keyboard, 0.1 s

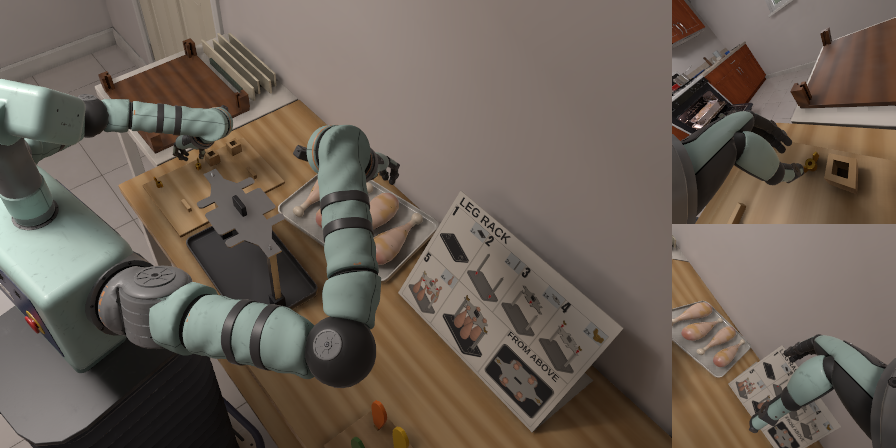R 57 813 742, 0 100 0, 67 0 74, 81, tips 13 -10 103, 18 89 104, 3 90 105. L -388 1191 1225, 3 97 25, 100 -1 -8, 27, tips 13 -19 105, 18 -59 105, 3 -59 106. Base. Camera 1262, 0 77 64, 100 0 0

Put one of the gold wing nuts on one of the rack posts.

-
